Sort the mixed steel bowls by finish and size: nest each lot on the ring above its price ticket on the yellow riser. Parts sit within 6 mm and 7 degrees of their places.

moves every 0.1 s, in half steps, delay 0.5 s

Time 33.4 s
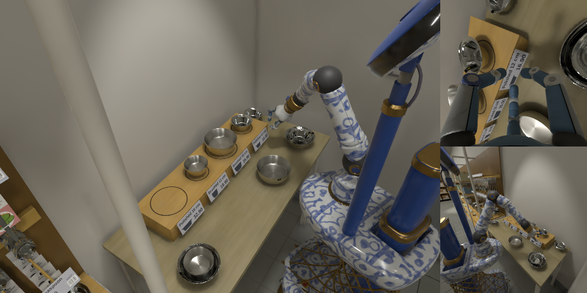C540 R561737573461583540559556441030t500477647i519511647m480512646e585630488

R599520482499508498500
R593522484499506498500
R572526487499504498500
R547528493499504498500
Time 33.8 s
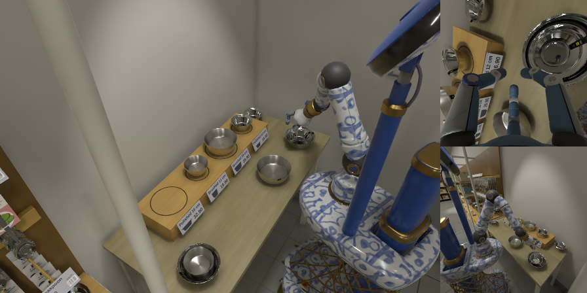C540 R583741569462582542555557439030t500477647i519511647m480512646e592628491

R523518495
hold
R500500500
hold
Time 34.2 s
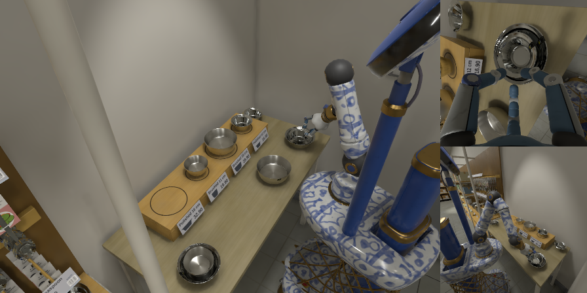C540 R603746565464582544552557436030t500477647i519511647m480512646e597628496

R498502501
R490522503498500501500
R484540508497500499500
R482542516
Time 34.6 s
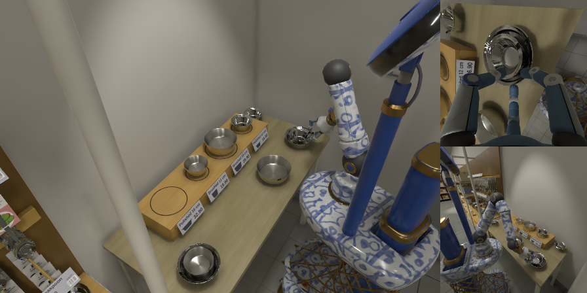C540 R608749564465583544551556435030t500477647i519511647m480512646e597631502

R483534518
R482526520
R481518523
R481512523
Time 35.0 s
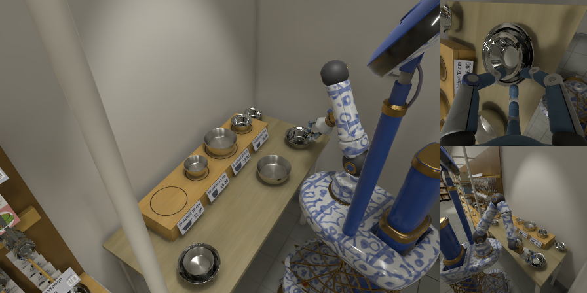C540 R606752565465583544551556434030t500477647i519511647m480512646e596632503

R483510522e483518510
R489508513
Rm499500501
hold
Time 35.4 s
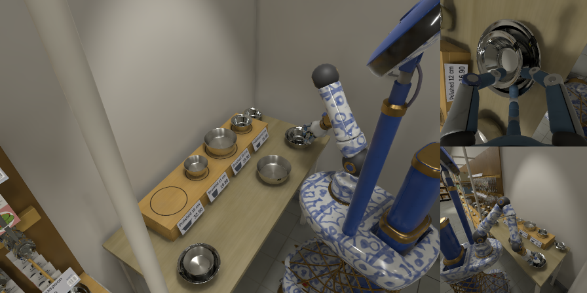C540 R603759569466583543551555434030t500477647i520511647m480512646e590639510

hold
Rt500503500i497498500m502499500
Rt500505500i495497500m505497500
Rt500505500
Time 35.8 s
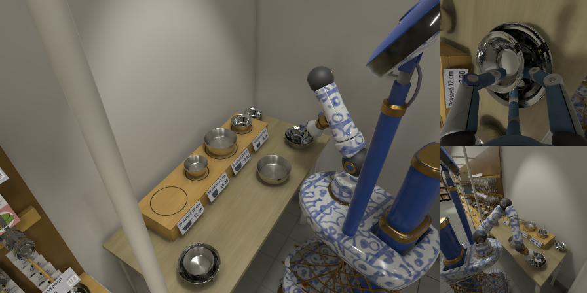C540 R600762573466584543551555434029t500477647i520511647m481512646e587642513

Rt500505500i495497500m505497500
Rt500505500i495497500m505497500
Rt500505500i495497500m505497500
Rt500505500i495497500m505497500
Rt500505500i494497500m505497500
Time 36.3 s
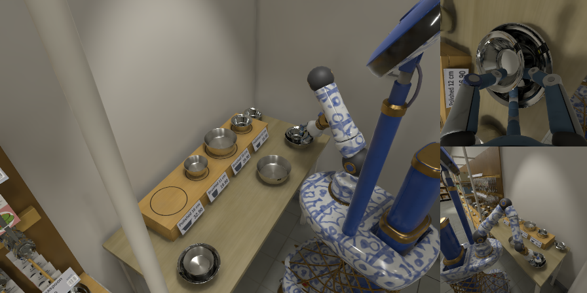C540 R600761573466583543551555434025t500480647i518510647m481511647e587642513

Rt500505500i494497499m505497499
Rt500505500i494496499m506497499
Rt500505497i493495496m507496496
Rt500513492i484489488m517490489
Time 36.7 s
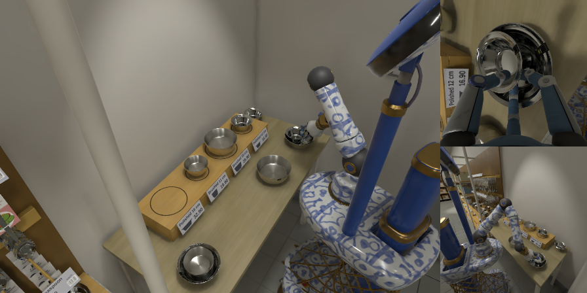C540 R600761573466583543551555434013t500486647i512507647m487507647e587642513

Rt500521485i475484478m525484479
Rt500523485i473484476m526484477
R500494500m527484477
R500474500i474483477
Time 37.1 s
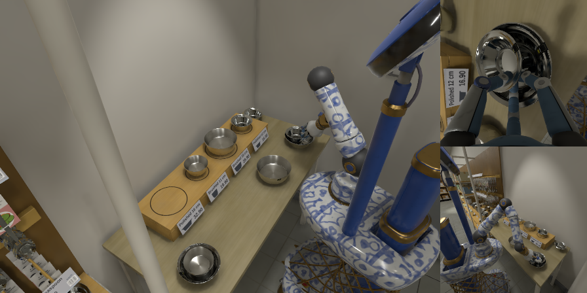C540 R600761573466583543551555434003t500490648i507505648m491505647e587642513

R500450500m526484478
R491424501501498502500
R479408504
R453416507500496500500
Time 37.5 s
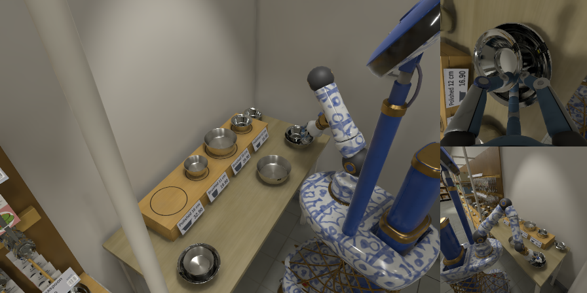C540 R600761573466583543551555434000t500492646i504504646m494504646e587642513

R426432512500492500500e501474443
R407448516500490500500
R399460514500488500500
R397464515501488502500
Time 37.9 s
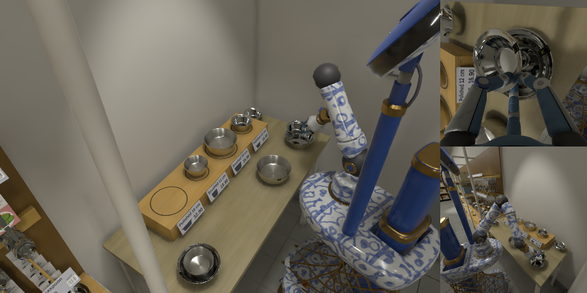C540 R599751573465583543551555435000t500492646i504504646m494504646e592635505

R397466515499490503500
R396466514498490501500
R396464514500488500500
R399464514500488500500
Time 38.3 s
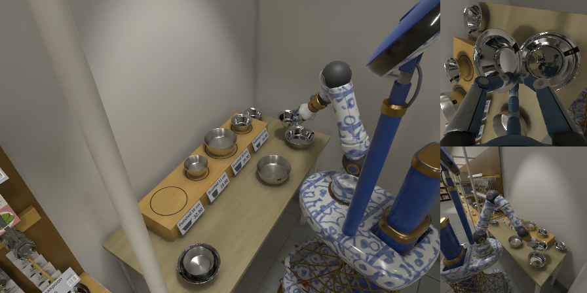C540 R584736575464584541555555437000t500492646i504504646m494504646e593628492

R399466514500490500500
R399474514501490502500e453528503
R405488513501490502500
R431514509498492501500
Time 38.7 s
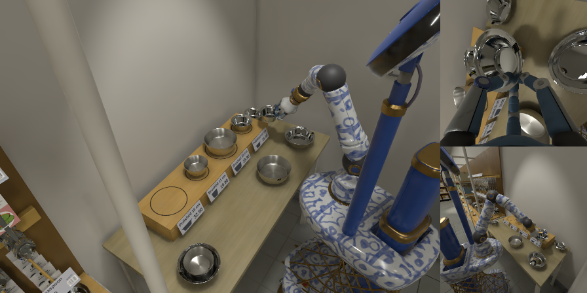C540 R559728579461584537561554442000t500492646i504504646m494504646e585630488

R464532506
R488524503501498502500
R498506501
hold
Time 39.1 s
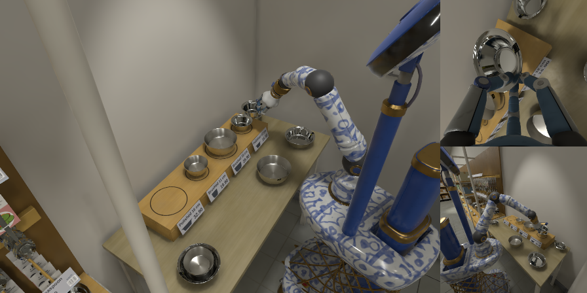C540 R540722582459585534566553446000t500492646i504504646m494504646e577634488

hold
R497508499498500497500
R497518499494500490500
R496530500491500485500
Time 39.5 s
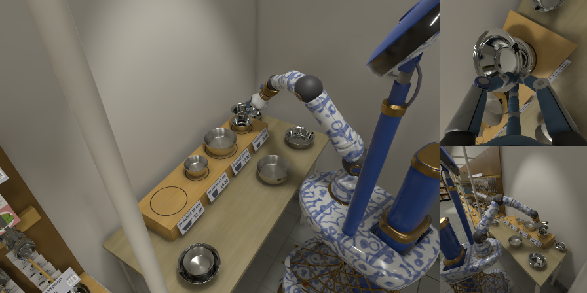C540 R529726583458585531568553449000t500492646i504504646m494504646e571639491

R496538500491500485500
R497538499494500490500
R500532500
R500522500
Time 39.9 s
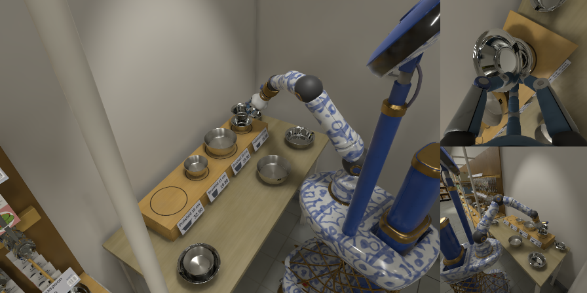C540 R529727583458585531568552449000t500492646i504504646m494504646e571640491

R500514500
R500506500
hold
hold
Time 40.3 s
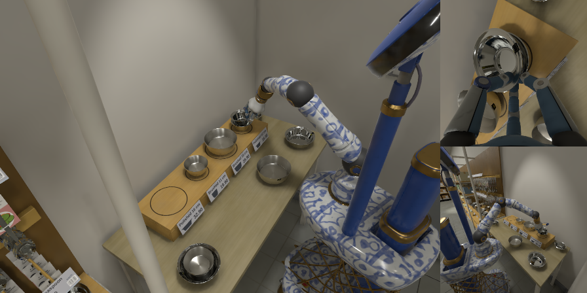C540 R529735583467591525573541446000t500492646i504504646m494504646e565646493

Rt500512493i486491490m514491490
Rt500499500i499500500m501500500
R500496500i501500500m499500500
Rt500499500i501501500m499501500
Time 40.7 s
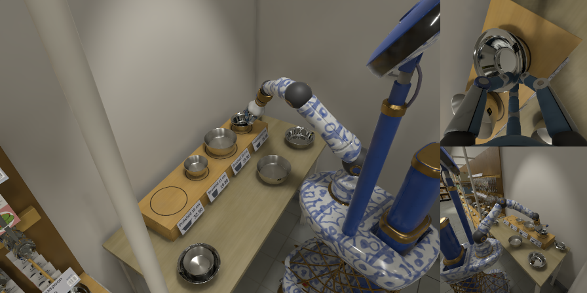C540 R529739583468591525573541445000t500492646i504504646m494504646e564647495

Rt500499499i501501499m499501499
Rt500498499i502501499m498501499
R502498499t500491500i509504500m493504500
Rt500489501i512505501m490505501
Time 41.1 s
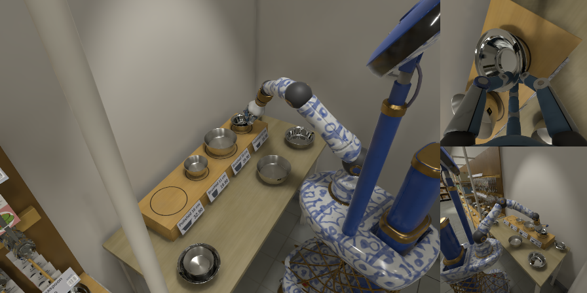C540 R529738583468591525573541446001t500490646i505505646m493505646e564647494

Rt500492501
hold
Ri503501500
R504500495497500499500i503501500
R509500492i503502500
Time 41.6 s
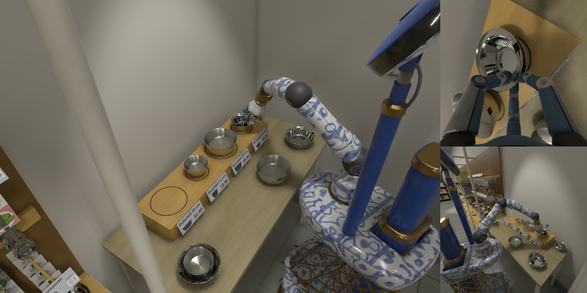C540 R529738583467591525573541446009t500486646i509507646m490507646e564647494

R513496490500502500500i501501500
R514492489500502500500
R514482489
R517474494499502498500i499499500
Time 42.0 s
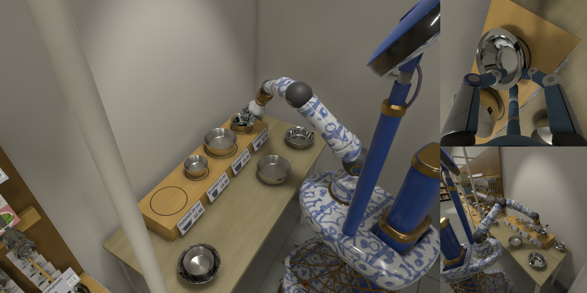C540 R529738583467591525573541446026t500478647i518510646m482511647e564647494

R522466510501504502500
R527470533504504507500
R532498560508506509500
R533528581510506513500
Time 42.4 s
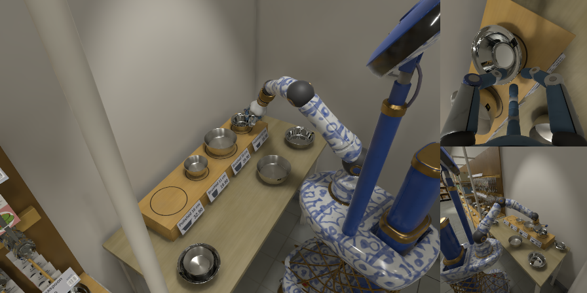C540 R532737581468591525573541445028t500478647i520512646m481511647e566644492

R530542589511506514500
R532544591512506512500
R533544590509506506500
R532544588506506506500
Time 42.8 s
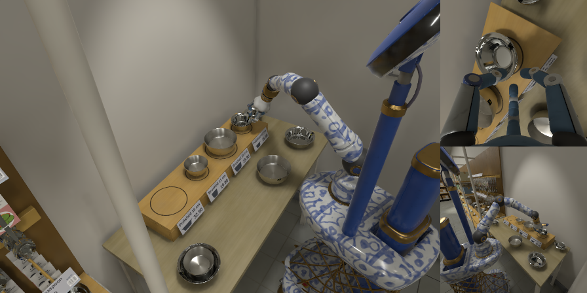C540 R536731583466590527571543443027t500478647i519511646m481511647e569642493

R529544587503506505500
R527544584502506503500
R522542564
R514538538503504501500
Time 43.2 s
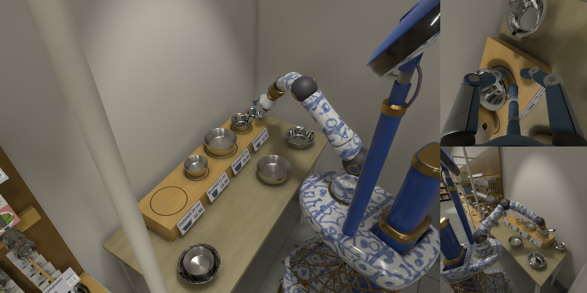C540 R542739602460585535564553444027t500478647i519511646m481511647e571649507

R506522517
hold
R500500500
hold
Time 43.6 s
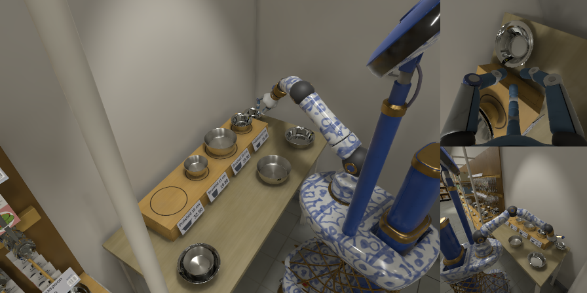C540 R549748621459583538560555442027t500478647i519511646m481511647e574663523

R498504501
R498520504
R496540505
R494546509499500498500
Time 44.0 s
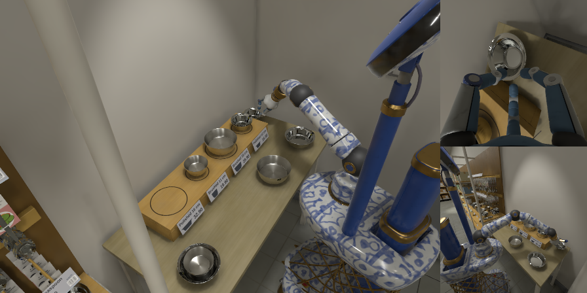C540 R551753626460583539559556442027t500478647i519511646m481511647e576669527

R490542511
R487532513
R487522513
R491510508
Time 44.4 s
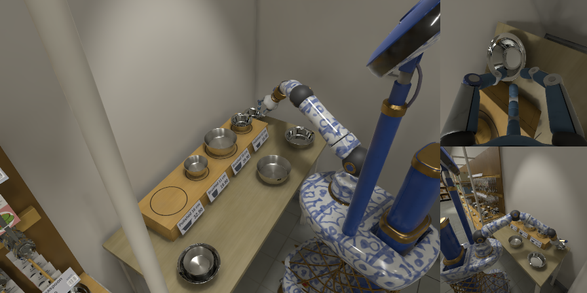C540 R551755627460583539559556442027t500478647i519511646m481511647e576670528

hold
hold
hold
Rt500503500i498499500m503498500
